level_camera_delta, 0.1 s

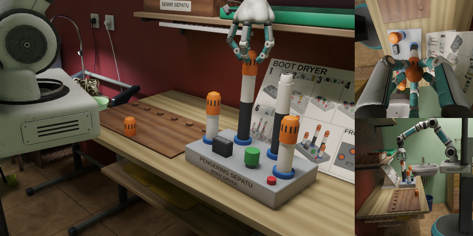R 204 175 905, 1 100 0, 97 -1 -26, 41, tips 0 -27 145, 27 -8 145, 17 24 146, -17 23 147, -25 -8 145. Base. Camera 1254, 0 37 93, 100 -1 0

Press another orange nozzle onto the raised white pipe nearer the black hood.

R500495500500500500516t500491501i508497501m505506500r495507500l491497501 B500500500
